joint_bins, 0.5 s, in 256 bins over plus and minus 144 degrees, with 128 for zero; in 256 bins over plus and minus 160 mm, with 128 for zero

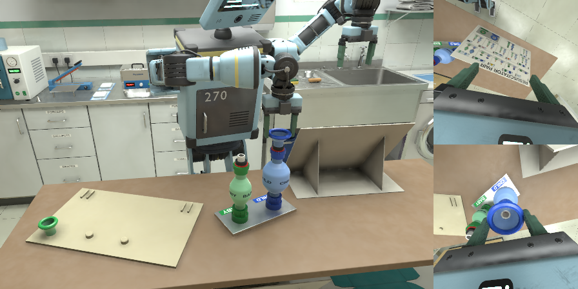R joints 114 3 -93 73 103 -92 83, 475 38 292, 0 0 -100, 23 97 0, 71. L joints 8 129 22 105 133 -95 25, 340 391 461, 0 0 -100, 0 100 0, 110. Torso joints 503. Base. Camera 1298 -424 700, -86 27 -43, 30 95 -1

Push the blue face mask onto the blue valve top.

128 128 128 128 128 128 128 213 128 128 128 128 128 128 128 255 128 128 128 128
